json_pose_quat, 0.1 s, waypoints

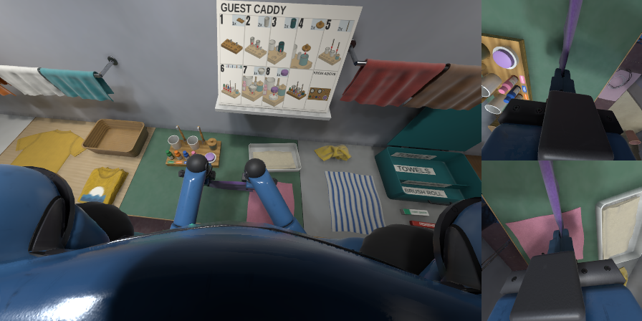R 367 -27 155, 10 1 -99, 99 -3 10, 5. L 370 183 155, 10 1 -99, -99 3 -10, 4. Base. Camera 94 5 901, 47 3 -88, 7 -100 0
{"right": {"position": [0.367, -0.027, 0.155], "rotation": [0.032, 0.716, 0.696, 0.040], "gripper": 0.005}, "left": {"position": [0.370, 0.183, 0.155], "rotation": [0.041, -0.695, 0.717, -0.030], "gripper": 0.004}, "base": [0.000, 0.000, 0.000]}

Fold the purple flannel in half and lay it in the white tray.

{"right": {"position": [0.395, -0.078, 0.163], "rotation": [0.031, 0.718, 0.694, 0.034], "gripper": 0.004}, "left": {"position": [0.390, 0.131, 0.163], "rotation": [0.065, -0.706, 0.703, -0.056], "gripper": 0.001}}
